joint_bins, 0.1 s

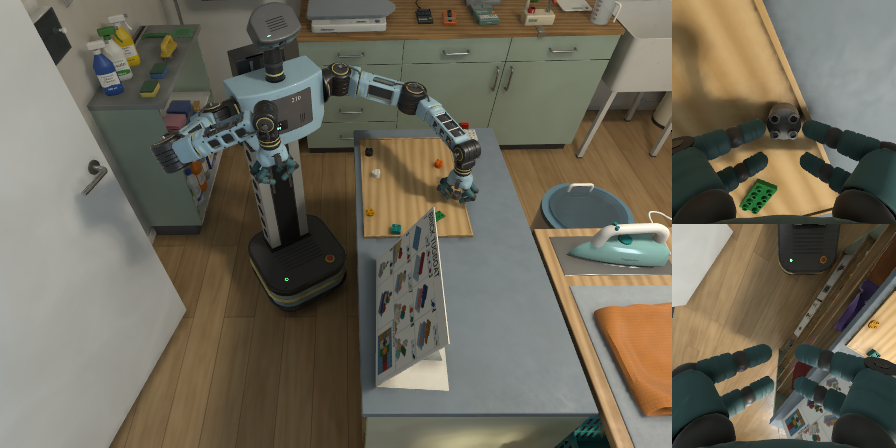R joints 109 47 -78 105 111 -111 -26, 415 -179 1145, 0 0 -100, 0 100 0, 19, tips 19 -18 109, 19 17 109, -19 17 109, -19 -17 109. L joints 77 50 -81 56 -96 84 39, 570 428 877, 0 0 -100, 83 55 0, 31, tips 19 23 109, 19 -24 109, -19 -23 109, -19 24 109. Torso joints 685. Base. Camera 1356 -494 2037, -59 32 -75, 50 86 -3

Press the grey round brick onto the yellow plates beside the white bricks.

128 128 128 128 128 128 128 43 128 128 128 128 128 128 128 128 128 128 128 128 128 128 128 128 128 128 128 57 128 124 128 128 132 128 128 132 128 128 124 128 128 128 128 128
